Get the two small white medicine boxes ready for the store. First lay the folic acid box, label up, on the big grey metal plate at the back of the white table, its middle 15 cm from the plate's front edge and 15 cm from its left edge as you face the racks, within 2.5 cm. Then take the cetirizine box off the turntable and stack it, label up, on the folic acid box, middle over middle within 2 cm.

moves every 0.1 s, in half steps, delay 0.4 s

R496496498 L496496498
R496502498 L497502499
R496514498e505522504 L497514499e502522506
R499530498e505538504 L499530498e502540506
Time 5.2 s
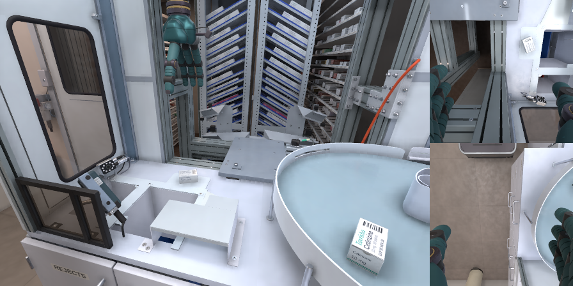C522 R559514226500600500526500596202t500381732i537616735m500616735r463616735e468392170 L468519457500600500473500404202t500620732i537383734m500383734r463383734e435391358

R498546497e505550504 L498546497e502550506
R499550498e508550504 L499550498e503550508
R496544498e507548503 L496544498e504548507
R496538498e505546504 L496538498e503546505
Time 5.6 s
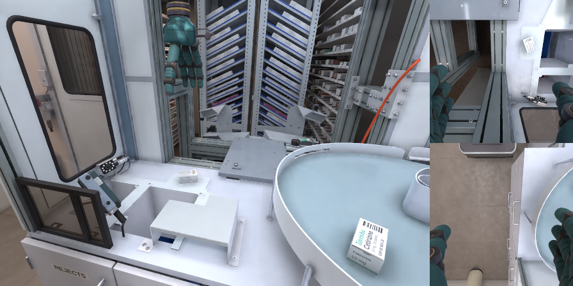C522 R559517226500600500526500596202t500381732i537616735m500616735r463616735e468393170 L468522457500600500473500404202t500620732i537383734m500383734r463383734e435392359

R496536498e503544505 L496534498e502546503
R496540498e505546504 L496538498e502548506
R497538499e505546504 L497536499e502548506
R497528499e502544503 L497528499e501544502
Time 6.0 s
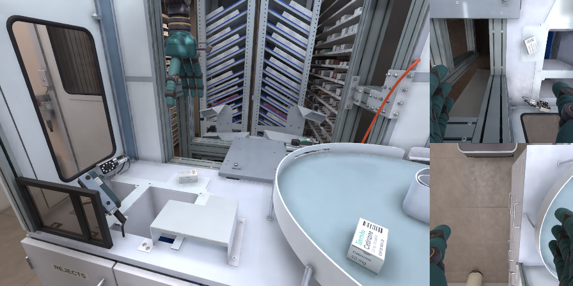C522 R559527226500600500526500596202t500381732i537616735m500616735r463616735e469403170 L468533457500600500473500404202t500620732i537383734m500383734r463383734e435401359

Re501530504 Le501530502
hold
R499494498
L498500497
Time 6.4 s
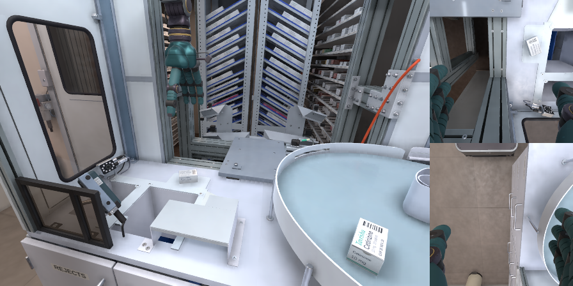C522 R559536226500600500527500596202t500381732i537616735m500616735r463616735e469411170 L468541457500600500473500404202t500620732i537383734m500383734r463383734e435410359

L499502498
L498500497t500498500i500502500m500502500r500502500
L497504488t500492500i500508500m500508500r500508500
L499512474t500488500i500512500m500512500r500512500
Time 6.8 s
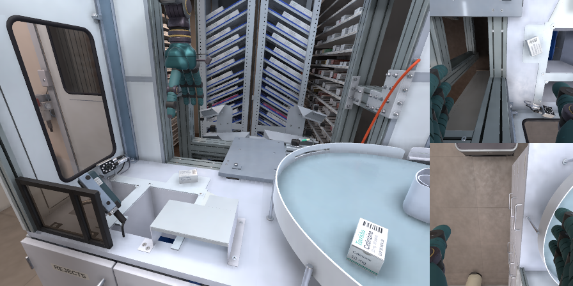C522 R559536225500600500526500596202t500381732i537616735m500616735r463616735e468414170 L468541457500600500473500404202t500620732i537383734m500383734r463383734e435413358

L504526456500494500500t500489500i500511500m500511500r500511500
L506536441500488500500t500491500i500511500m500511500r500511500
L509548427500482500500t500493500i500511500m500511500r500511500
L509556417500476500500t500494500i500511500m500511500r500511500
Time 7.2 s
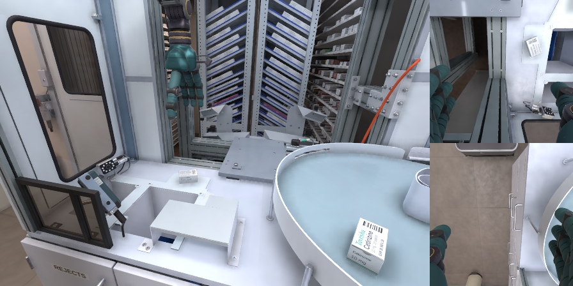C522 R559537226500600500527500596202t500381732i537616735m500616735r463616735e468415170 L468543456500600500473500404197t500614732i537389735m500389735r463389735e435413358

L509564412500474500500t500494500i500511500m500511500r500511500
L508568415499472498500t500493500i500511500m500511500r500511500
L507574421499472498500t500492499i500511500m500511500r500511500
L508576430499474498500t500491499i500511500m500511500r500511500
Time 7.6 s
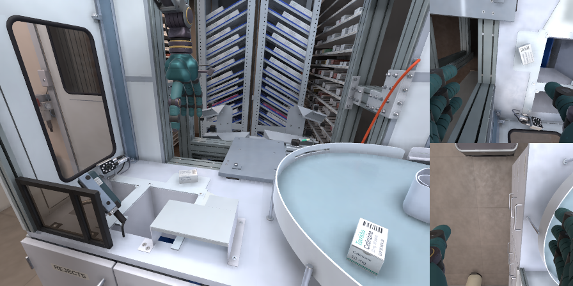C522 R559537226500600500527500596202t500381732i537616735m500616735r463616735e468415170 L470552443500600500483500401171t500603733i537404735m500404735r463404735e435409353

L505578443497478499500t500491499i500512500m500512500r500512500
L504572459497484499500t500490500i500512500m500512500r500512500
L502564474500490500500t500490500i500512500m500512500r500512500e511528534
L498552487500496500500t500489500i500512500m500512500r500512500e510526532
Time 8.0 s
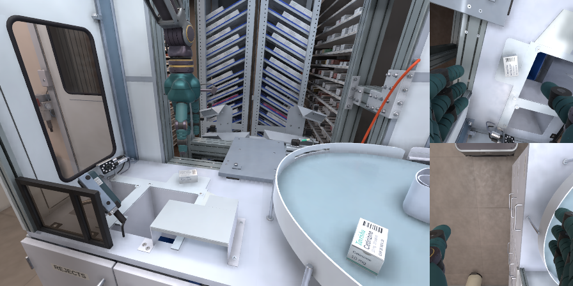C522 R559537226500600500527500596202t500381732i537616735m500616735r463616735e468415170 L472568426500600501505501400149t500595732i537417735m500417735r463417735e437407349

L497536495t500489500i500512500m500512500r500512500
L498522497t500489500i500512500m500512500r500512500
L498510497t500489500i500512500m500512500r500512500
Lt500489500i500505500m500505500r500505500
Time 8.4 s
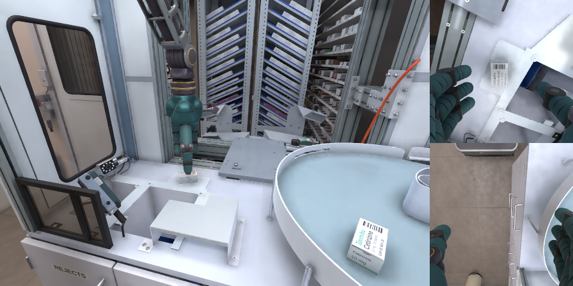C522 R559537226500600500526500596202t500381732i537616735m500616735r463616735e468415170 L474584419500600500516500401124t500584732i537432735m500432735r463432735e440411354

Lt500488500i500505500m500505500r500505500
Lt500488500i500504500m500504500r500504500
Lt500488500
Lt500499500i500501500m500501500r500501500
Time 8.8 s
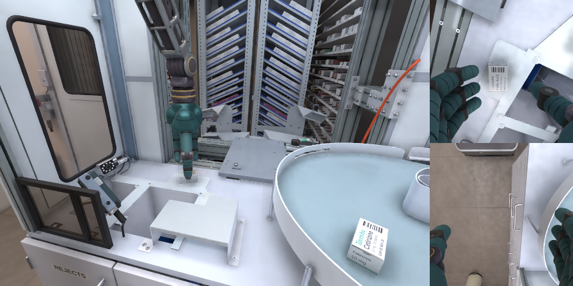C522 R559537226500600500527500596202t500381732i537616735m500616735r463616735e468415170 L474589418500600500516500401098t500571732i537446735m500446735r463446735e441414358

Lt500494499i500504499m500504499r500504499
L494494499t500496500i500501500m500501500r500501500
Lt500495500
R496496498 Lt500499500
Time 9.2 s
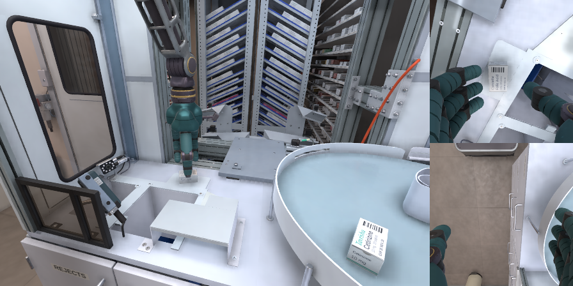C522 R559537226500600500527500596202t500381732i537616735m500616735r463616735e468415170 L473589418500600500515500401081t500558732i537450735m500450735r463450735e441414357

Lt500498500i500499500m500499500r500499500
Lt500498500
L498500501t500496500i500505500m500505500r500505500
L499512506t500495500i500505500m500505500r500505500
L498526508t500495500
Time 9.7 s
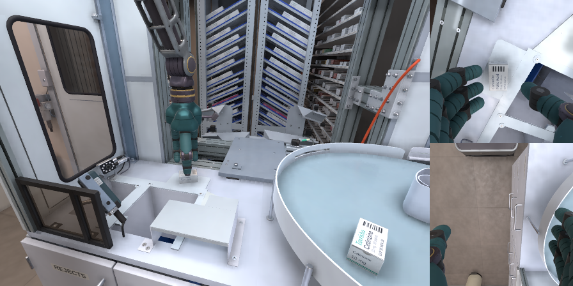C522 R559537226500600500527500596202t500381732i537616735m500616735r463616735e468415170 L473588418500600500515500401076t500554732i537451735m500451735r463451735e441413357

L498540508500502500500t500498500i500501500m500501500r500501500
L499544506t500495499i500503499m500503499r500503499
L498538501t500498500i500501500m500501500r500501500
L498528497
L498520497i500499500m500499500r500499500
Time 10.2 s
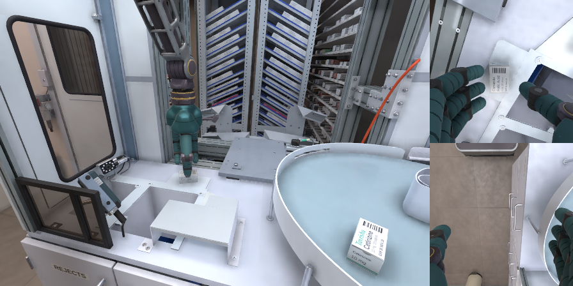C522 R559537225500600500527500596202t500381732i537616735m500616735r463616735e468414170 L473591419500600500515500401067t500550732i537455735m500455735r463455735e441416360

L498512497
L499504498502500499500
hold
hold
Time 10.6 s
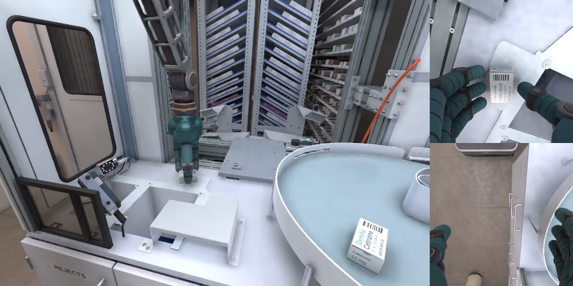C522 R559537226500600500526500596202t500381732i537616735m500616735r463616735e468414170 L473600420500600499515499401063t500547732i537456734m500456734r463456734e444421365

L497494499t500499500i500501500m500501500r500501500
Lt500493500i500507500m500507500r500507500
L497496499t500488500i500512500m500512500r500512500
Lt500488500i500511500m500511500r500511500
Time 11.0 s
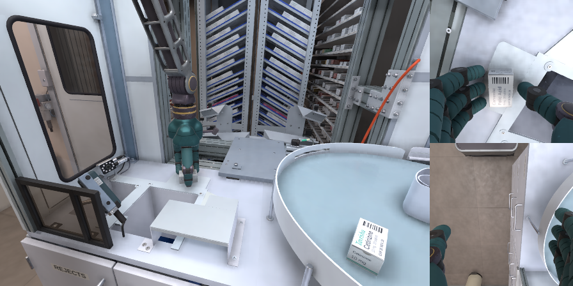C522 R559537226500600500526500596202t500381732i537616735m500616735r463616735e468414170 L473603420500600500515500401064t500547732i537455734m500455734r463455734e444422366

Lt500498500i500501500m500501500r500501500
Lt500494498i500502499m500502499r500502499
Lt500490497i500504499m500504499r500504499
Lt500488497i500507499m500507499r500507499
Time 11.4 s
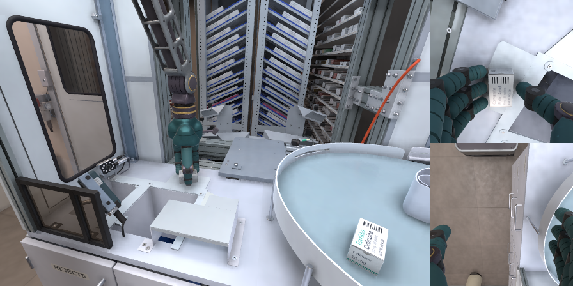C522 R559537226500600500527500596202t500381732i537616735m500616735r463616735e468415170 L473602420500600500515500401053t500542732i537461734m500461734r463461734e444422366

Li500506499
L497484499t500490497i500506498m500507498r500507498
L499470498i500507498
L502450499
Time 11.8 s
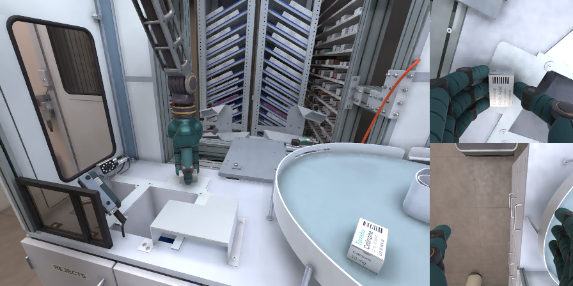C522 R559537226500600500526500596202t500381732i537616735m500616735r463616735e468415170 L473602420500600500515500401043t500536731i537465734m500465734r463465734e444422366

L506436501t500489497i500506499m500506499r500506499
L525424512500498500500
L548424521500496500500
L572444531498492501500e517508503
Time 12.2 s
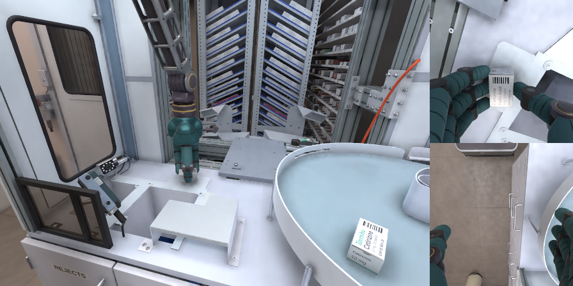C522 R559537226500600500526500596202t500381732i537616735m500616735r463616735e468415170 L473600420500600500515500401041t500535731i537466734m500466734r463467734e444420364

L589470539498488501500
L597490543498484501500
L599498544500484500500
L597498543502484499500
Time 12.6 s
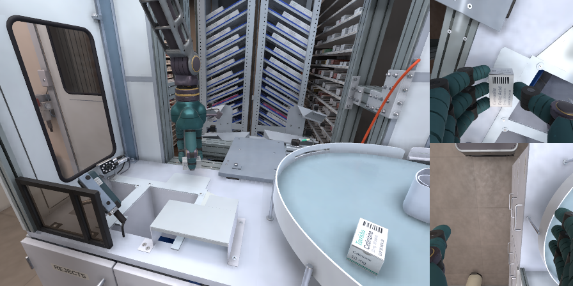C522 R559537225500600500527500596202t500381732i537616735m500616735r463616735e468415170 L479586422501600501516501401041t500535731i537466734m500466734r463466734e443414358

L597498543503482498500
L597498543503482498500
L598498542503482498500
L598498542503484498500
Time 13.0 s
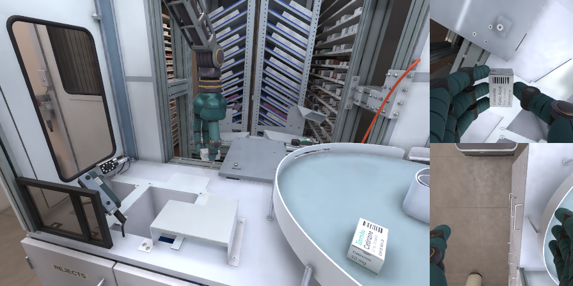C522 R559537226501600500526500596202t500381732i537616735m500616735r463616735e468414170 L498582431499600499527499404041t500535731i537466734m500466734r463466735e450421362

L597498543505484497500e552570523
L594500543505486497500
L590504541505490497500
L581518535505494497500
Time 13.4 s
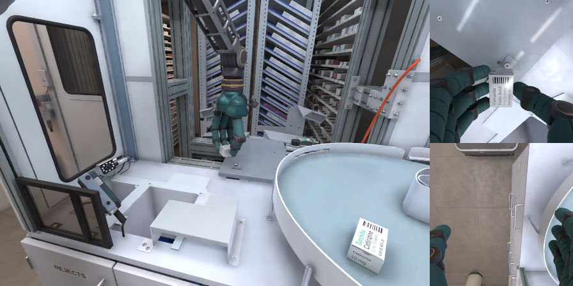C522 R559537225501600500526500596202t500381732i537616735m500616735r463616735e468414170 L519582440499600498539499408041t500535731i537466734m500466734r463466735e462433368

L565532529
L542542520
L522544512
L505536504
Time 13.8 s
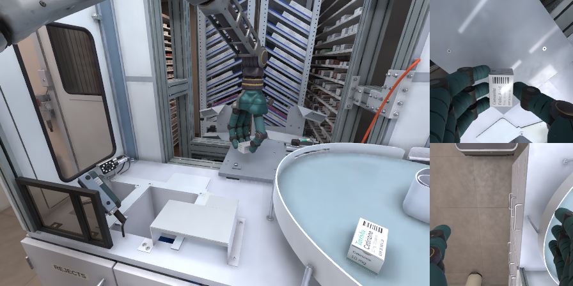C522 R559537226501600500526500596202t500381732i537616735m500616735r463616735e468414169 L539583449499600498549499413041t500535731i537466734m500466734r463466735e474449372

L500524500
L497510499
hold
hold
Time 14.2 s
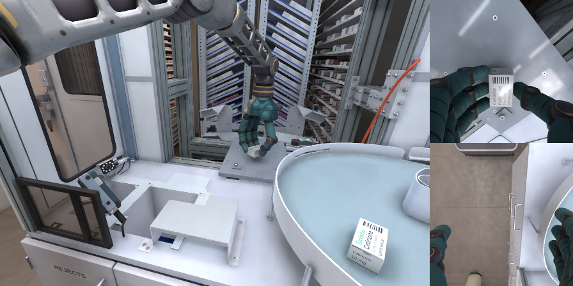C522 R559537226501600500526500596202t500381732i537616735m500616735r463616735e468414169 L549591454499600499550500413041t500535731i537466734m500466734r463466735e481464375

hold
hold
hold
L496496498
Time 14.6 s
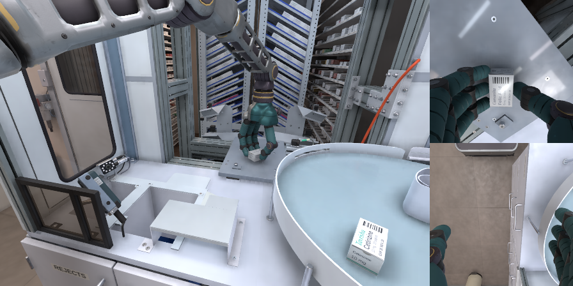C522 R559537225500600500527500596202t500381732i537616735m500616735r463616735e468414169 L550595454500600500550500413041t500535731i537466734m500466734r463466735e481465375

L497500495
L497504495
L497506492
L497506495
L498504497
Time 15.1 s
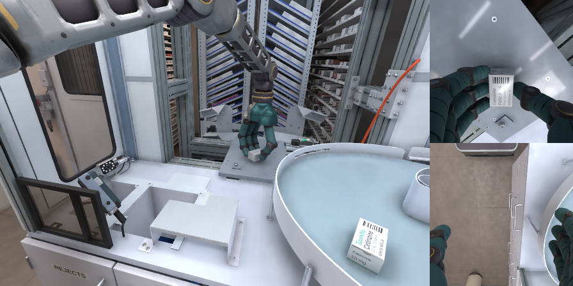C522 R559537226500600500526500596202t500381732i537616735m500616735r463616735e468414169 L549595454500600500550500413041t500535731i537466734m500466734r463466735e481465375

L498502497
L498502497t500490497
L497496499
hold
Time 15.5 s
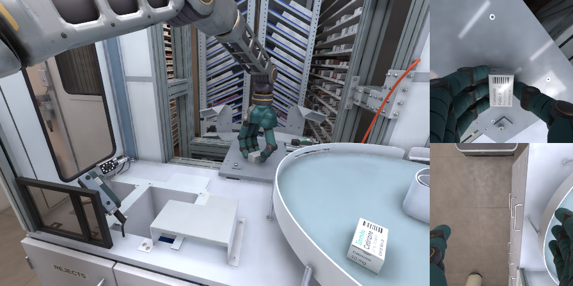C522 R559537226500600500526500596202t500381732i537616735m500616735r463616735e468414170 L549597453500600500550500413041t500535731i537466734m500466734r463466735e481465375

hold
L498496497
hold
hold
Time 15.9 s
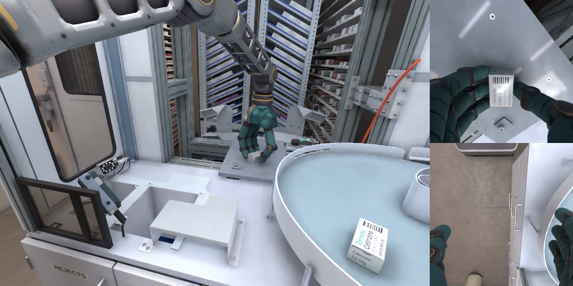C522 R559537225500600500527500596202t500381732i537616735m500616735r463616735e468414170 L549598453500600501550500413041t500535731i537467734m500466734r463466734e482465375

Lt500495499i500503499m500504499r500504499
Lt500499500i500501500m500501500r500501500
Lt500501500i500499500m500499500r500499500
Lt500501500i500498500m500498500r500498500
Lt500502500i500497500m500497500r500497500
Lt500502500i500497500m500497500r500497500
Lt500509500i500492500m500492500r500492500
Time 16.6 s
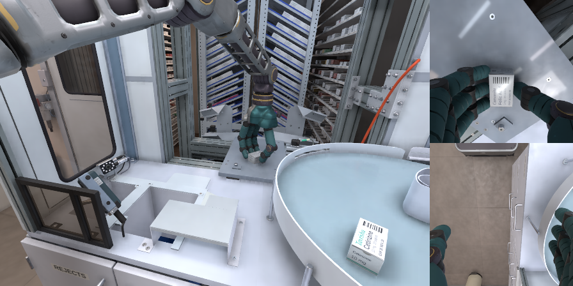C522 R559537226500600500526500596202t500381732i537616735m500616735r463616735e468414169 L549598453500600500550500413042t500536732i537466734m500466734r463466735e482465375

Lt500510500i500491500m500491500r500491500
hold
hold
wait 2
L497488499
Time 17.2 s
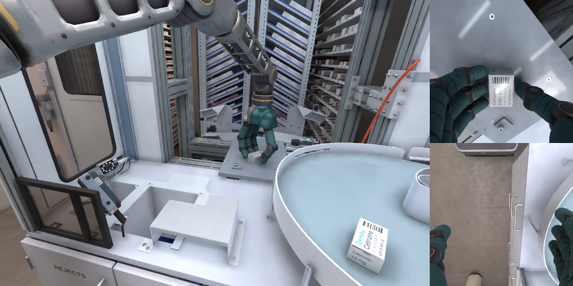C522 R559537226500600500527500596202t500381732i537616735m500616735r463616735e468414170 L549598453500600500550500413058t500544732i537458735m500458735r463458735e482465375

L499474498
L498454497
L497432495
L492414488
L488400479
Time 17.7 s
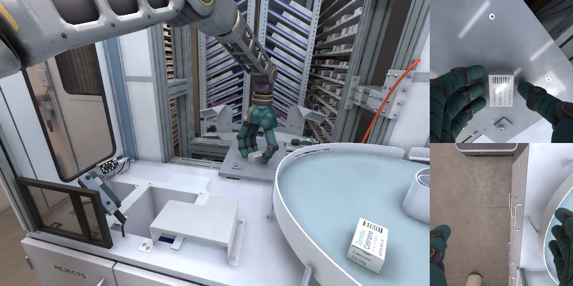C522 R559537226500600500527500596202t500381732i537616735m500616735r463616735e468414169 L549597453500600500550500413065t500548732i537455735m500455735r463455735e481465375

L483396463498498501500
L475400449498496501500
L469410436498494501500
L465420422497494502500
